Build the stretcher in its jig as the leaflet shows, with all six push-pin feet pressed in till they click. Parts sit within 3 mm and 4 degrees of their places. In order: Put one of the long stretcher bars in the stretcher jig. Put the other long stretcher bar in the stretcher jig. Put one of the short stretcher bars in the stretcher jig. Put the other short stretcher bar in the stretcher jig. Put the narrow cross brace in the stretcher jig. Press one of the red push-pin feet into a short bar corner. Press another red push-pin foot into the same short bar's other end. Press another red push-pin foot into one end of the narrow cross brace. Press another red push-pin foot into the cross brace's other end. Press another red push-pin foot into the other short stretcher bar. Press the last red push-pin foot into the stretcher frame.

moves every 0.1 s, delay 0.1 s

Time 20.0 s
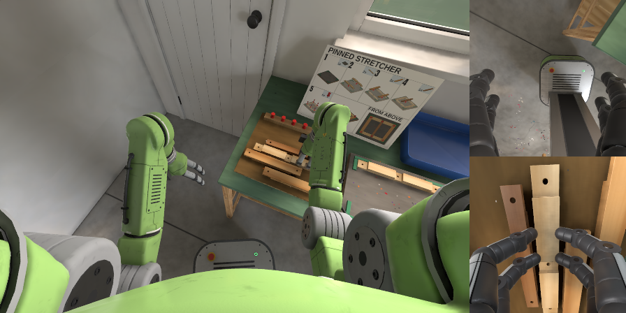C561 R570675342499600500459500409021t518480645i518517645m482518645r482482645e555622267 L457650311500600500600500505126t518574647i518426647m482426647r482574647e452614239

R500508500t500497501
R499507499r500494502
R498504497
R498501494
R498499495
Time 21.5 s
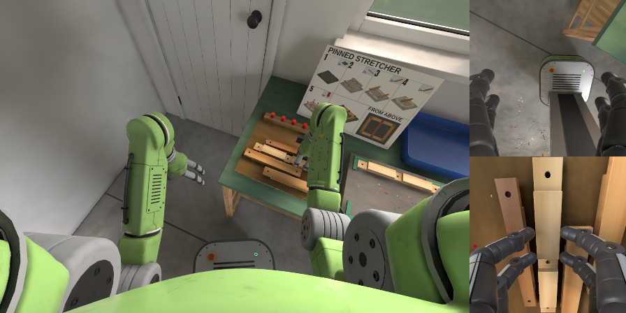C561 R566674343500600500459500409034t518475646i518525646m482525646r482475647e554622268 L457650312500600500600500505126t518574647i518426647m482426647r482574647e452614239

R474500512500502500500
R481506508
R489511504
R496511501
R499508499
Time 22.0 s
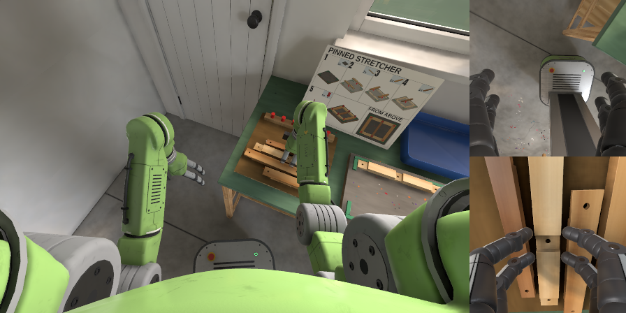C561 R557678348500600500457500410034t518475646i518525646m482525646r482476646e552624271 L457650311500600500600500505126t518574647i518426647m482426647r482574647e452614239

R500507498
Rt500498501i500502501m500502501r500496501
Rm500503501
hold
hold
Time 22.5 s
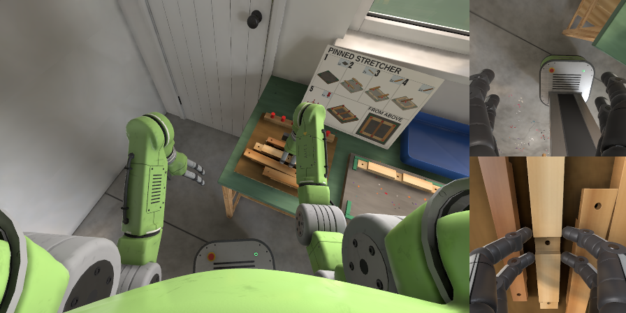C561 R557679347500600500457500410036t518473647i518526646m482525646r482474647e552624271 L457650311500600500600500505126t518574647i518426647m482426647r482574647e452614239

hold
Rt500504499i500497500m500498500r500503500
Rt500506499i500495500m500496500r500505500
R500501499t500505500r500505500
Rt500506499i500492498m500492498r500509498
Rt500516494i500476491m500477491r500523491
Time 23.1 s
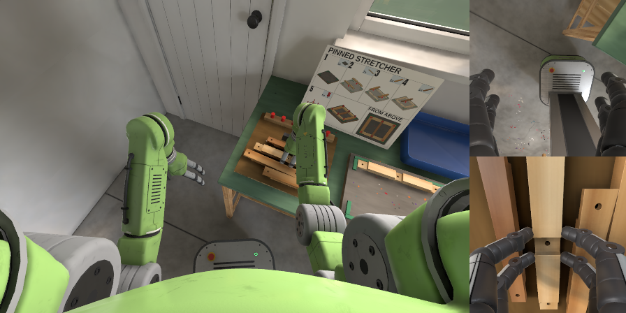C561 R557679347500600500457500410031t518477647i518523647m482523646r482476647e552624271 L457650311500600500600500505126t518574647i518426647m482426647r482574647e452614239

Rt500525489i500465483m500465483r500535483
Rt500522490i500469485m500469486r500531485
Rt500520492i500471487m500471488r500529488
R500496499t500519492i500472488m500473488r500527488
R500486499
R502476498r500527489
R510470494
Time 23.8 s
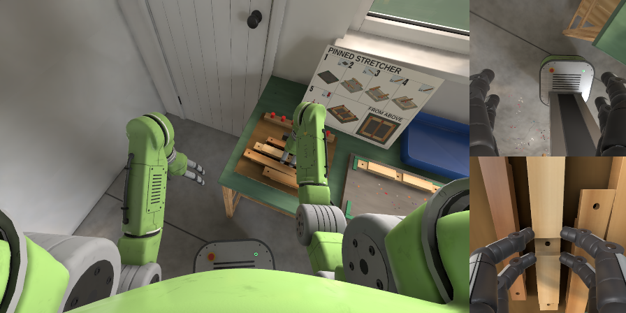C561 R557674347500600500457500410029t518478646i518522646m482522646r482477646e552623270 L457650311500600500600500505126t518574647i518426647m482426647r482574647e452614239

R520470489
R532479484
R542489480
R546495477
R546499476499499499500
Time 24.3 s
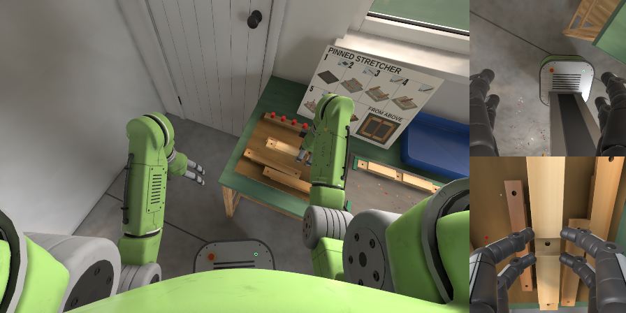C561 R573665339499600501457500410029t518478646i518522646m482522646r482477646e556618265 L457650311500600500600500505126t518574647i518426647m482426647r482574647e452614239

R546500475
R546499474
R545500473
R543500472500499499500
R542500469
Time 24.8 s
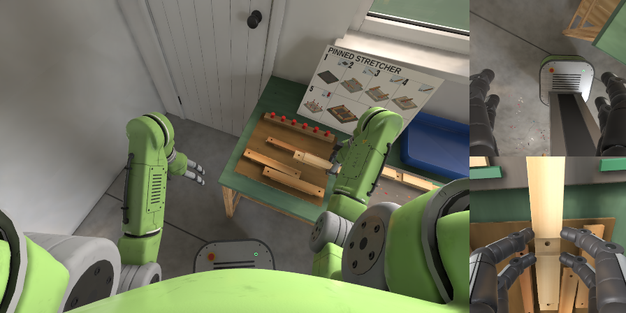C561 R598665326499600500458500409029t518478646i518522646m482522646r482477646e559617261 L457650311500600500600500505126t518574647i518426647m482426647r482574647e452614239

R541499467
R539499465
R536500463
R533500461e506504495
R532499459499499499500e507505495
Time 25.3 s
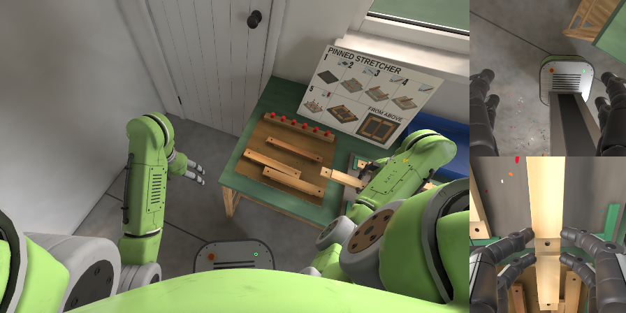C561 R620665307500600501459501409029t518478646i518522646m482522646r482477646e562616258 L457650312500600500600500505126t518574647i518426647m482426647r482574647e452614239

R530499458e507501494
R528500457e507498494
R526503457e507499494
R523506461500499500500e507500495
R516511472e506502496
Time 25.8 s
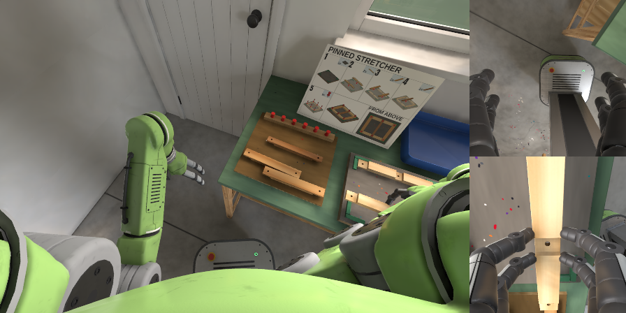C561 R637666283499600501460501408029t518478646i518522646m482522646r482477646e566616255 L457650312500600500600500505126t518574647i518426647m482426647r482574647e452613239

R510514484
R504509493
hold
hold
hold
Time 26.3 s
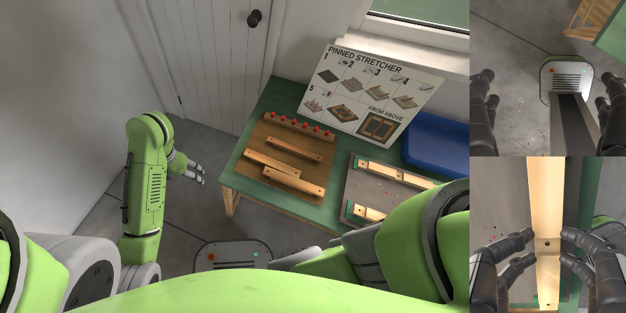C561 R639670278499600501461500408029t518478646i518522646m482522646r482477646e567617254 L457650312500600500600500505126t518574647i518426647m482426647r482574647e452613239

hold
R500507500499500499500
R501514500499499499500
R500514500
R499510500i500471487m500472488r500528488
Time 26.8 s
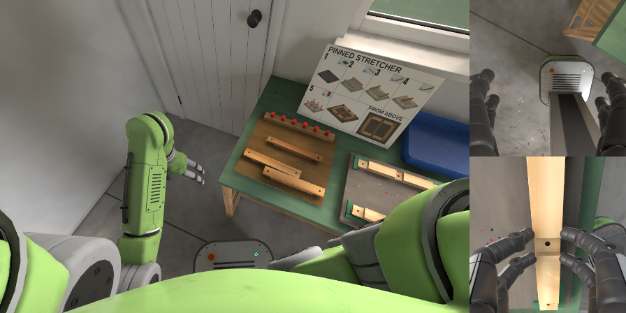C561 R640674279500600500461500408029t518478646i518522646m482522646r482477646e567619254 L457650312500600500600500505126t518574647i518426647m482426647r482574647e452613239

R499505499
R499502498
hold
hold
Rt500511497i500484495m500485495r500515495
Rt500499500i500499500m500499500r500501500
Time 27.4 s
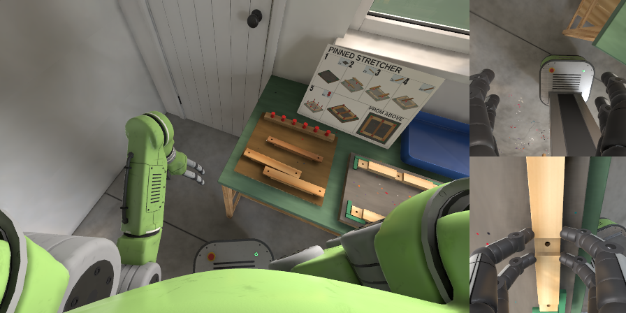C561 R640675279501600500461500408032t518476646i518523646m482523646r482475646e567620254 L457650312500600500600500505126t518574647i518426647m482426647r482574647e452613239

R499501499i500501500m500501500r500499500
R499501499t500499500i500501500m500501500r500499500
R499500499t500499500i500502500m500502500r500499500
R499497499t500498500i500502500m500502500r500498500
R499487499t500497500i500503500m500503500r500498500
R496477502m500502500
R486478515t500499500i500502500m500502500
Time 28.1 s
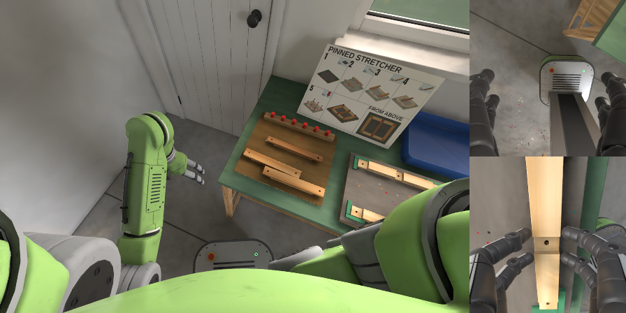C561 R639670279501600500461500408039t518472646i518527646m482526646r482473646e567618254 L457649312500600500600500505126t518574647i518426647m482426647r482574647e451613239

R475485530500501500500i500502500r500499500
R468492538m500502501
R465497541500501501500t500499500r500499500
R464499541
R463500541501501501500
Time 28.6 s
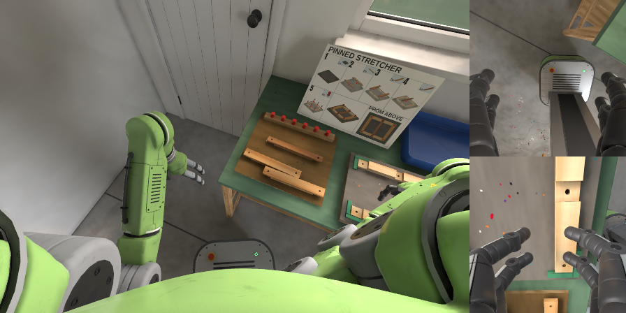C561 R625666296501600499460499408041t518471646i518529646m482529647r482472646e561618256 L457650312500600500600500505126t518574647i518426647m482426647r482574647e452613239

R462500540
R460499539501501500500
R458499537501502500500
R457500534
R455500531501501501500
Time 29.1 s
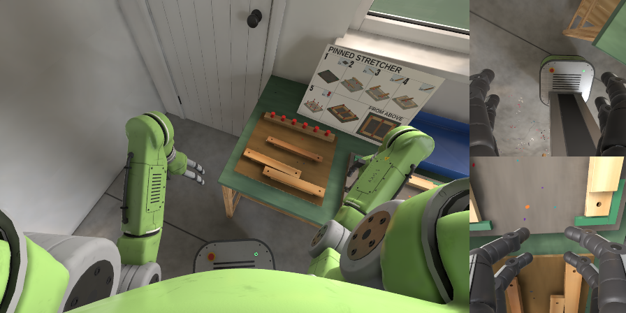C561 R603666318501600499458500409042t518471647i518529646m482529647r482471646e557620258 L457650312500600500600500505126t518574647i518426647m482426647r482574647e452613239

R452499528
R450500524501501501500
R449500521
R448499517501501501500
R447499515501502501500
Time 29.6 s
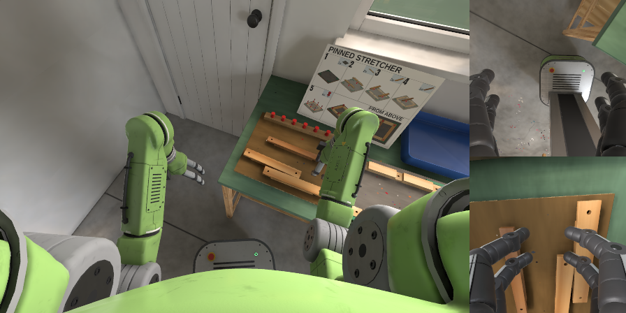C561 R576666332501600500456500410042t518471647i518529646m482529647r482471646e554622260 L457650311500600500600500505126t518574647i518426647m482426647r482574647e452613239

R446500512
R447500509
R458503506
R471506503500501502500
R485505501
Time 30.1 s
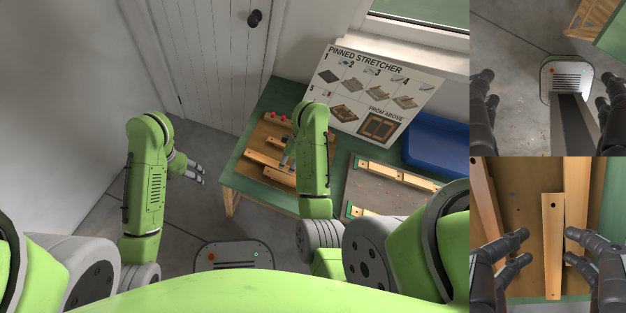C561 R550667337501600500455501411042t518471647i518529646m482529647r482471646e550624263 L457650311500600500600500505126t518574647i518426647m482426647r482574647e452613239

hold
hold
hold
R501504500t500503500i500498500m500497500r500502500
R501508502t500503499i500496499m500495499r500505499
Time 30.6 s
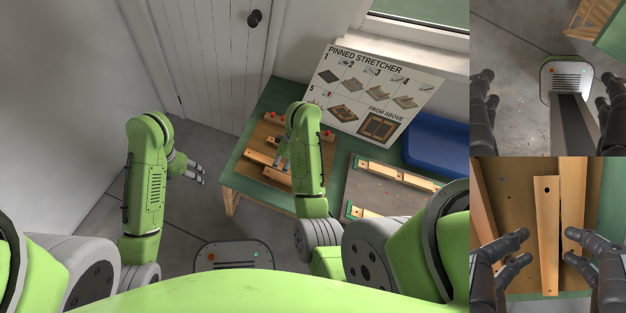C561 R548668337500600500454500411042t518471647i518529646m482529647r482471646e550625263 L457650312500600500600500505126t518574647i518426647m482426647r482574647e452613239

R502509502501500500500t500509498i500486497m500486496r500514497
R502509502t500501500i500498500m500497500r500502500
R501510501t500506499i500492498m500492498r500508498
R500510500500499500500t500497501i500506502m500506502r500494502
R500508499m500506501
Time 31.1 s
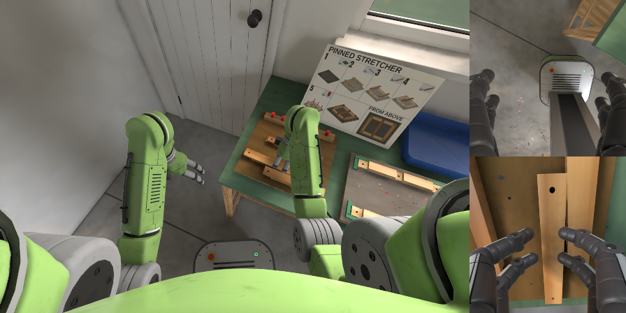C561 R548674339500600500454500411026t518478645i518520645m482519645r482481645e550627263 L457650311500600500600500505126t518574647i518426647m482426647r482574647e452613239

R500506499
R501503501
R502502503
R503502505
R503502506
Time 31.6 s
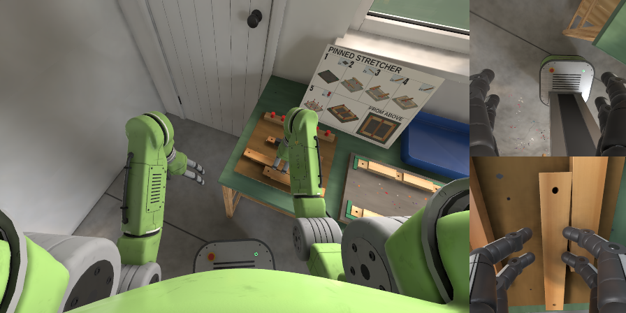C561 R549676340500600500455500411038t518474646i518528647m482526646r482474647e551628265 L457650312500600500600500505126t518574647i518426647m482426647r482574647e452613240

R503502505
R504502505i500497500
R504502505i500496500
R504502505i500495500
R503501503
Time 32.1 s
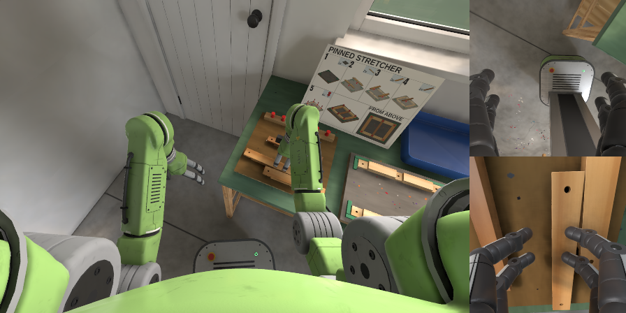C561 R551676343500600500455500411039t518474646i518529647m482526646r482474647e551627268 L457650312500600500600500505126t518574647i518426647m482426647r482574647e452613240

R501499500i500494500
R499495496
R497491493i500498500
R497493494i500501500
Ri500502500
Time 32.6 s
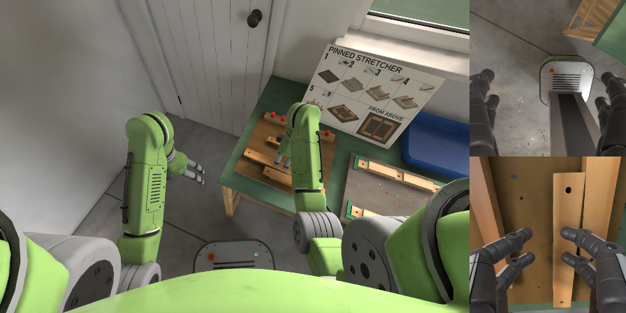C561 R550674342500600500455500411033t518474646i518523647m482526646r482474647e551627266 L457650311500600500600500505126t518574647i518426647m482426647r482574647e452613239

Ri500502500
hold
R500500499i500501500
R497502493e500499493
R494505488500501500500e499501489
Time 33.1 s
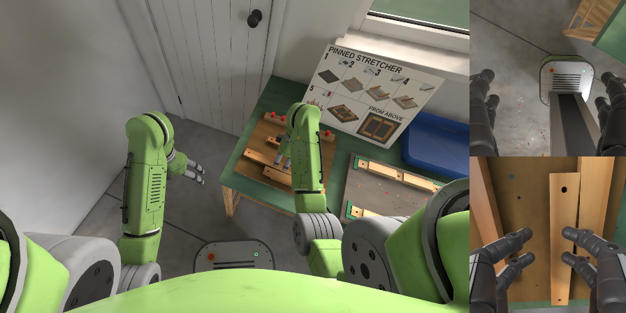C561 R550674341500600500455500411035t518474646i518526647m482526646r482474647e550627265 L457650311500600500600500505126t518574647i518426647m482426647r482574647e452613239

R495506491e499503492
R498506497e500503497
R501504501e500501502
R503501504e500500504
R504501505e501500505
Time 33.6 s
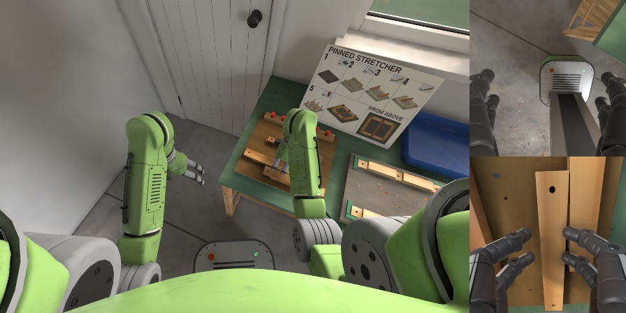C561 R548676339500600500454500411036t518474646i518527646m482526646r482474647e550627264 L457650312500600500600500505126t518574647i518426647m482426647r482574647e452613240

R504501505e501500505
R504501505e501500505
R504501506i500498500e501500505
R504501506
R503501505m500499500
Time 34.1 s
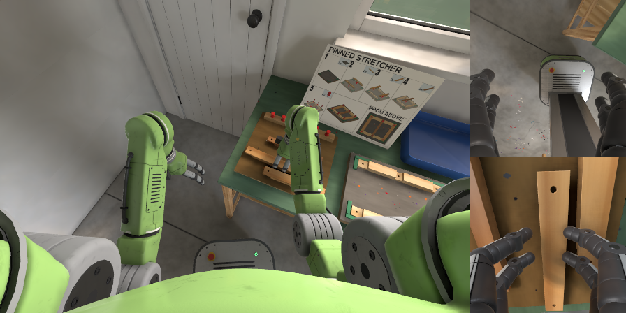C561 R550676343500600500454500411037t518474646i518527646m482527646r482474647e551627267 L457650312500600500600500505126t518574647i518426647m482426647r482574647e452613240

R502500503
R501498500m500498501
R499494496i500497500
R497490493i500499500m500499500
R498493494i500501500
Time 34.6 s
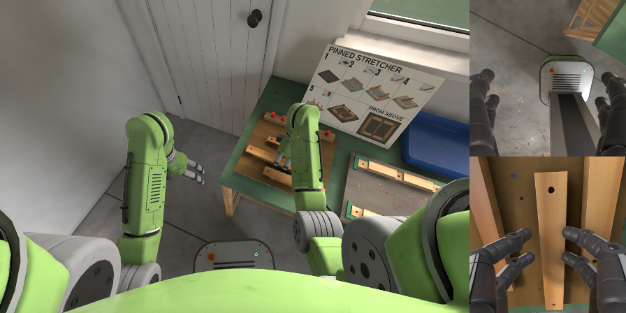C561 R550674342500600500454500411034t518474646i518525646m482525647r482474647e551626266 L457650311500600500600500505126t518574647i518426647m482426647r482574647e452613239

Rm500501499
Rm500501500
hold
Rt500497500i500503500m500503500r500497500
R500505500500499500500
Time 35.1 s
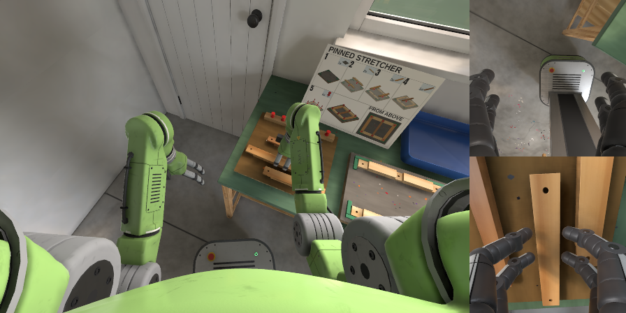C561 R550674342500600500454500411036t518474646i518526647m482526647r482474647e551626266 L457650311500600500600500505126t518574647i518426647m482426647r482574647e452613239

R500510500500498500500
R500511499
R500510499
hold
R500501499
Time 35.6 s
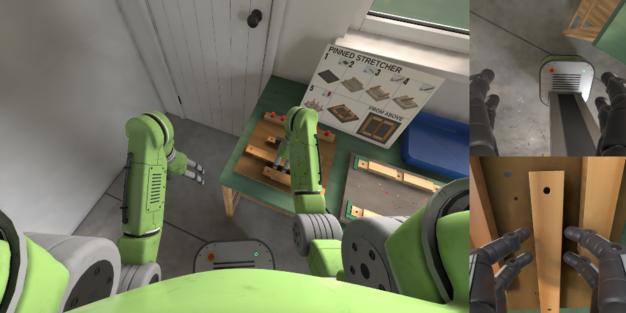C561 R550679342500600500456500410041t518472646i518529647m482529647r482472647e551628266 L457650311500600500600500505126t518574647i518426647m482426647r482574647e452613239

hold
hold
Rt500504500i500495500m500495500r500506500
R500500499
Rt500504500i500495500m500495500r500506500
Rt500504500i500495500m500495500r500504500
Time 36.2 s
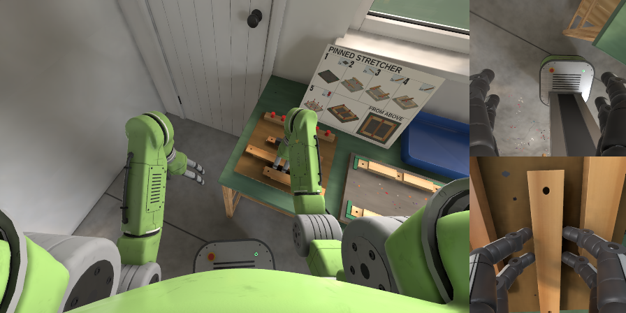C561 R550679342500600500456500410033t518476646i518525647m482525647r482476647e551628266 L457650311500600500600500505126t518574647i518426647m482426647r482574647e452613239

Rt500502500i500499500m500499500r500502499
Rt500510497i500484495m500484495r500517494
Rt500520492i500470487m500470487r500531486
Rt500524490i500465483m500465483r500536483
Rt500522491i500468485m500467485r500533484
Rt500520491i500469486m500469486r500532485
Rt500520492i500470487m500470487r500531486
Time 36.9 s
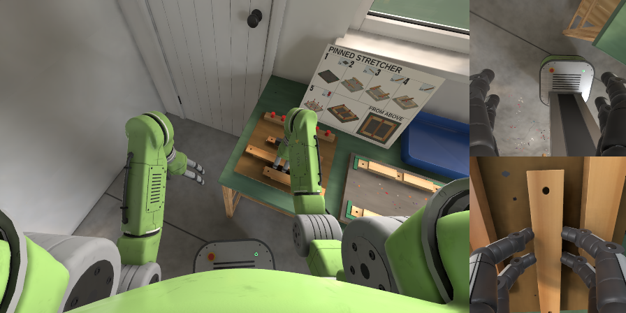C561 R550679342500600500456500410029t518478646i518523646m482523646r482478646e551628266 L457650311500600500600500505126t518574647i518426647m482426647r482574647e452613239

Rt500519492i500471487r500530486
R500492500
R500481500
R506472496500502500500
R517468491500506500500
R529474485499510500500
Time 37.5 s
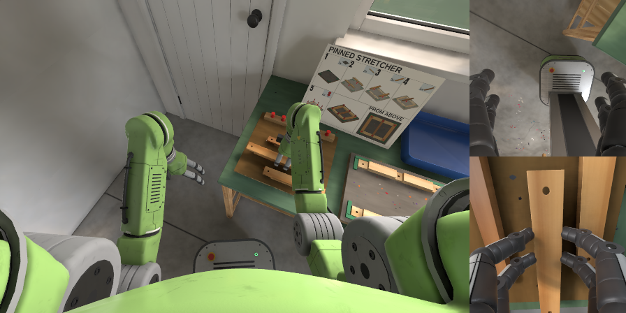C561 R552670341500600500454500411029t518478646i518523646m482523646r482478646e551624265 L457650311500600500600500505126t518574647i518426647m482426647r482574647e452613239

R540484479499514500500
R547493476500516500500
R549498476500516500500
R549500475499517500500
R549500475499518500500
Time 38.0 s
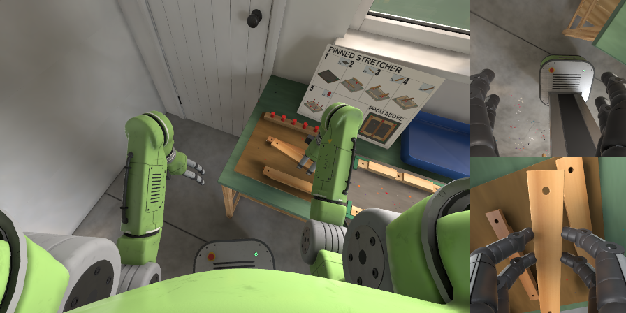C561 R575664330499600501432500427029t518478646i518523646m482523646r482478646e554622258 L457650312500600500600500505126t518574647i518426647m482426647r482574647e452613239

R549500475499517499500
R550500475500517499500
R550500475500517499500
R549499475499517499500
R549499475499517499500
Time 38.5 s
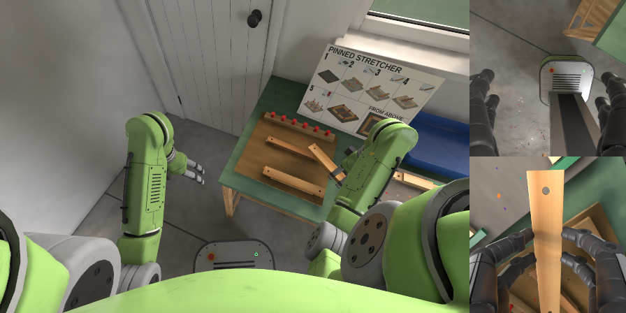C561 R602664317499600501412499453029t518478646i518523646m482523646r482478646e558622258 L457650312500600500600500505126t518574647i518426647m482426647r482574647e452613239

R550500475500517499500
R550500475500517499500
R549500475499517499500
R549499475499517499500
R549499475500517499500
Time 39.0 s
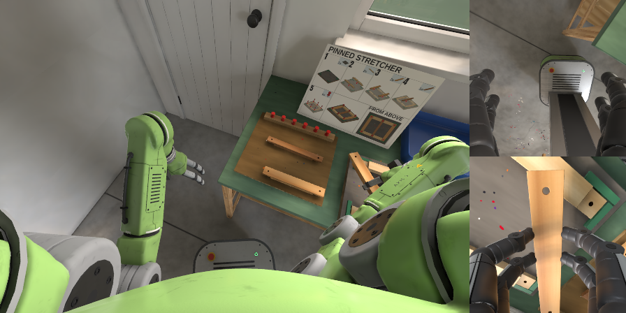C561 R629664304499600500401499483029t518478646i518523646m482523646r482478646e570621261 L457649312500600500600500505126t518574647i518426647m482426647r482574647e452613239

R549499474500517499500
R549499474500518499500
R549499475500518499500
R549499475500517498500
R548501476500516498500
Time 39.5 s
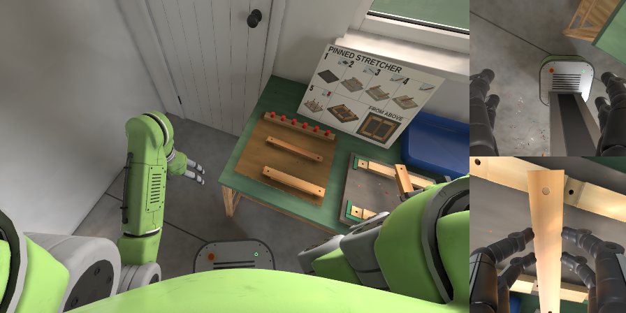C561 R656664291499600500401499516029t518478646i518523646m482523646r482478646e589618263 L457649312500600500600500505126t518574647i518426647m482426647r482574647e451613239

R546503477500516499500
R537508480500514499500
R525514486500509498500
R513513493500505498500
R505505497
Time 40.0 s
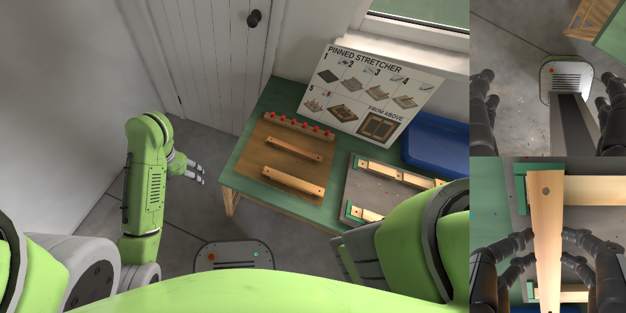C561 R676670281499600500408499538029t518478646i518523646m482523646r482478646e602616262 L456649312500600500600500505126t518574647i518426647m482426647r482574647e451613239

hold
hold
hold
R500506500
R500512500
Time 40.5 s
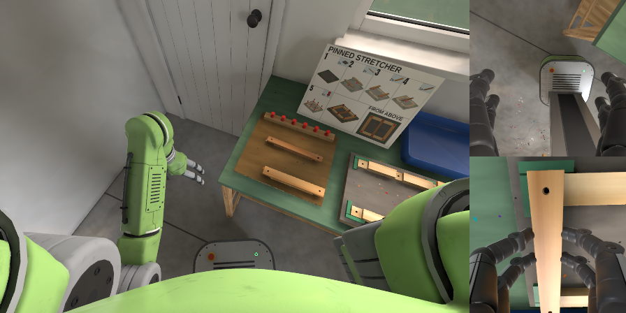C561 R677671281500600500408500539029t518478646i518523646m482523646r482478646e602617262 L456649312500600500600500505126t518574647i518426647m482426647r482574647e451613239

R500512500
R499509500
R499505499
hold
hold
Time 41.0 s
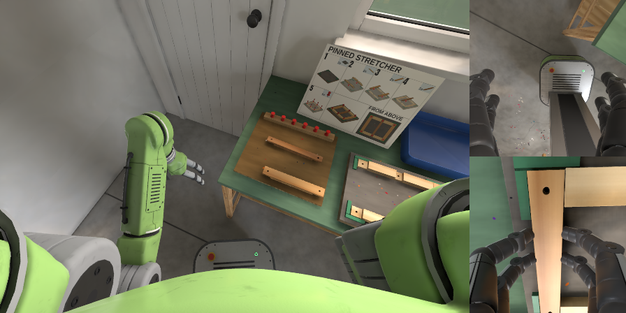C561 R677675281500600500408500539029t518478646i518523646m482523646r482478646e603618262 L457650312500600500600500505126t518574647i518426647m482426647r482574647e452613239

hold
R499500499t500510497i500484495m500484495r500516495
Rt500499500i500499500m500499500r500501500
Ri500501500m500501500r500499500
R499499499t500499500i500501500m500501500r500499500
Rt500499500i500501500m500501500r500499500
R499497499t500498500i500502500m500502500r500498500
R499487499t500496500i500503500m500503500r500496500
R496478501t500498500r500497500
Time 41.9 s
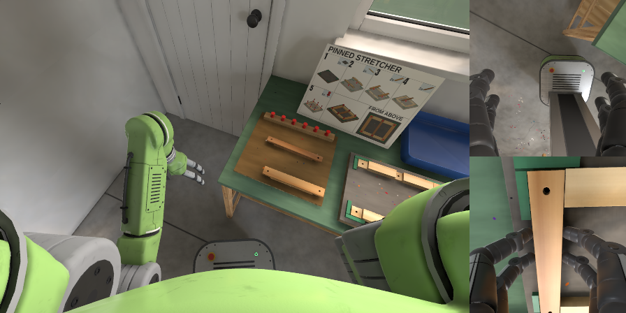C561 R677674281500600500408500539036t518475646i518526646m482526646r482475647e602617262 L456649312500600500600500505126t518574647i518426647m482426647r482574647e451613239

R484478509500495500500t500498500i500502500m500502500r500497500
R470484518500490500500r500498500
R461491524500487500500t500498500i500501500m500501500
R456496527500485501500
R455499528500485501500t500499501
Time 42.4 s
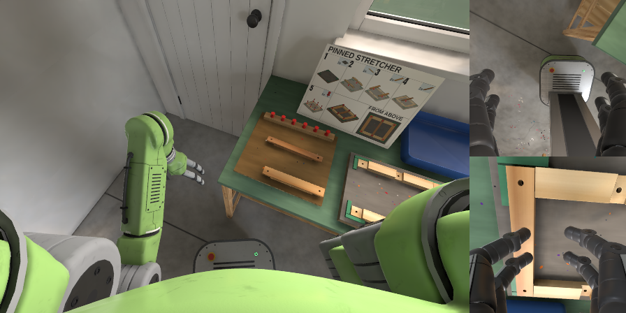C561 R664666289501600500403501525042t518471646i518529646m482529647r482471647e590620264 L456649312500600500600500505126t518574647i518426647m482426647r482574647e451613239

R455500528500485501500
R455500528500485501500
R455500528500484501500
R455500528500484501500
R454500528500485501500
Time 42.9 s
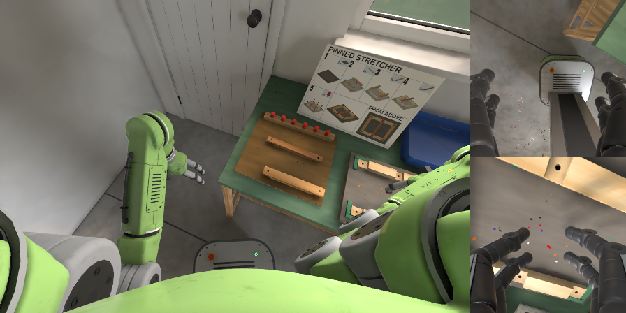C561 R639666305501600500400501496042t518471647i518529646m482529647r482471647e574623265 L457649312500600500600500505126t518574647i518426647m482426647r482574647e451613239

R454500528500485501500
R455499528500485501500
R455499528501485501500
R455500527501485501500
R455500527500485501500
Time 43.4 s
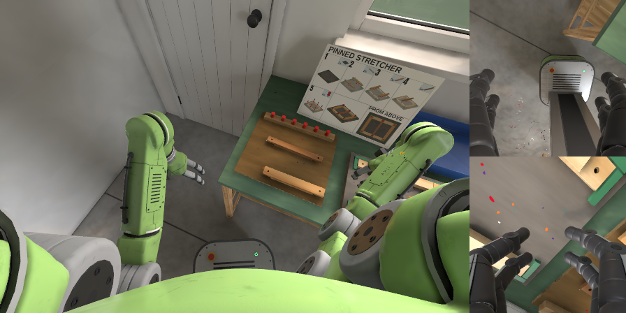C561 R615666320501600500405501468042t518471647i518529646m482529647r482471647e564624265 L457650311500600500600500505126t518574647i518426647m482426647r482574647e452613239

R455499526500485501500
R454499525501485501500
R453500524501485501500
R452500522500485501500
R452499519500485501500
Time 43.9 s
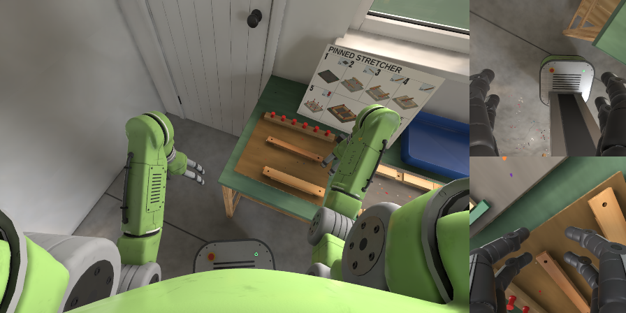C561 R589666335501600500419501442042t518471647i518529646m482529647r482471647e558624267 L457650311500600500600500505126t518574647i518426647m482426647r482574647e452613239

R451499516501485500500
R450499511501484500500
R451499501500483501500
R456500489500483501500
R466500472500483501500
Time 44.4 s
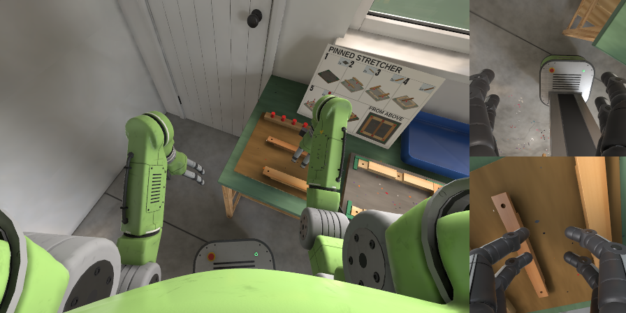C561 R563666340501600500440501420042t518471647i518529646m482529647r482471647e552625265 L457650311500600500600500505126t518574647i518426647m482426647r482574647e452613239

R476500461500485501500
R485504464500488501500
R492507473500492501500
R497505486
R499502496
